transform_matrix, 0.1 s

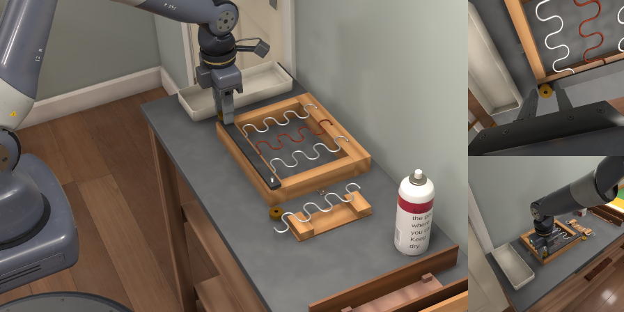R 528 59 68, 0 0 -100, -6 -100 0, 35. Camera 44 -1121 985, 30 72 -63, 90 -44 -7
matrix: 0.998 -0.062 0.003 0.528 -0.063 -0.998 0.005 0.059 0.003 -0.005 -1.000 0.068; gripper: 0.035

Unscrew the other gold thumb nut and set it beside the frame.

matrix: 0.983 -0.184 0.003 0.528 -0.184 -0.983 0.004 0.058 0.002 -0.004 -1.000 0.068; gripper: 0.040
